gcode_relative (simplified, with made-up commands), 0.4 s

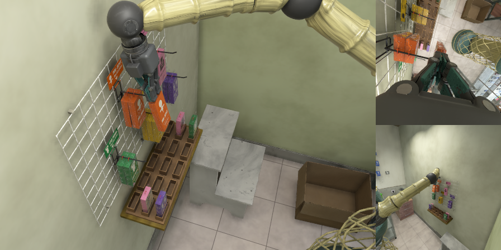R 898 -191 581, -21 5 -98, -95 22 21, 1. Base. Camera 740 496 1301, 5 -62 -78, -100 -8 0

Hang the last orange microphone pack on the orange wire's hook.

G91 G1 X18.4 Y-4.5 Z-6.4 A-0.9 B-3.6 C0.0 S0.0
